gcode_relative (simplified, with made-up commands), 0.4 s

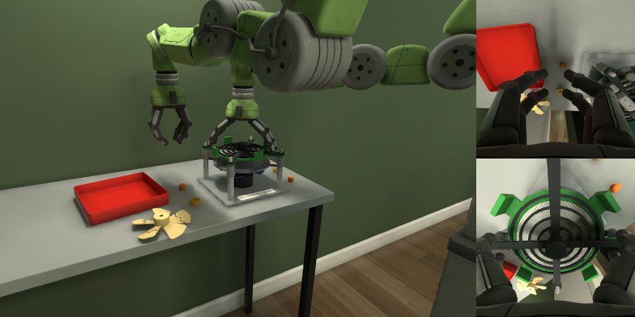R 530 22 942, 0 0 -100, -76 -64 0, 126, tips 18 -94 133, 18 94 134, -18 94 134, -18 -94 134. L 616 209 979, 0 0 -100, -7 -100 0, 24, tips 18 20 146, 18 -20 146, -18 -20 146, -18 20 146. Base. Camera -171 519 1205, 78 -54 -32, -56 -83 2

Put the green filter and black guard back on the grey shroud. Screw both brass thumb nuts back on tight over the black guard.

T1 G91 G1 X1.8 Y-14.6 Z38.4 A0.0 B0.0 C3.8 S126.1
T2 G91 G1 X-80.2 Y-7.2 Z-22.1 A0.1 B-0.1 C-4.6 S23.5
